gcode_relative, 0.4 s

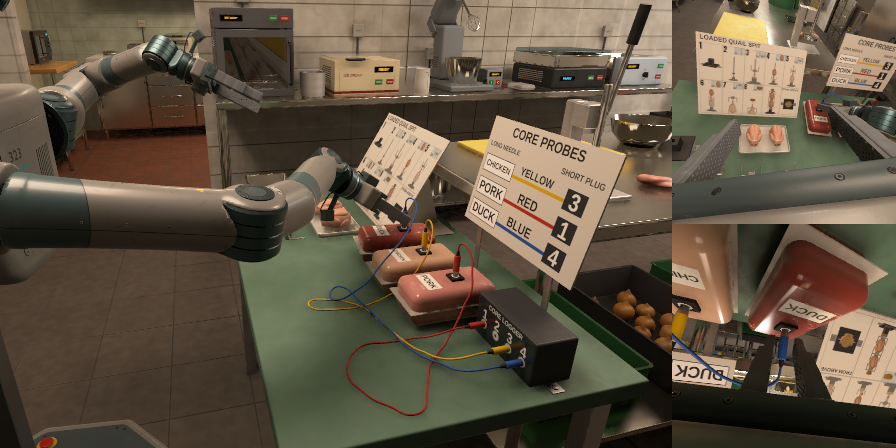R 844 183 867, 77 26 -58, -32 95 1, 26. L 514 426 1109, 88 -13 -45, 4 -94 35, 128. Camera 508 -879 1309, 15 91 -39, 99 -16 1

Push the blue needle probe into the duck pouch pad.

T1 G91 G1 X-71.2 Y-23.5 Z22.2
T2 G91 G1 X-0.2 Y-0.3 Z0.2
